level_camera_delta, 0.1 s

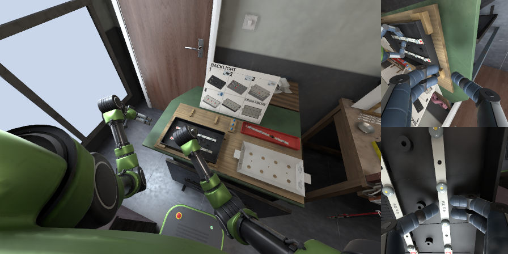R 3 736 391, 1 100 4, -37 4 -93, 17, tips 0 -18 129, 12 16 131, -12 16 131. L -245 659 503, 69 72 9, -64 55 54, 22, tips 0 20 146, 12 -19 146, -12 -19 146. Base. Camera 1601, 0 82 58, 100 0 0

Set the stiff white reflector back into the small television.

R500499500500500500502t500499500i500501500m500501500 L500500500t500500500i500500500m500500500 B500500500
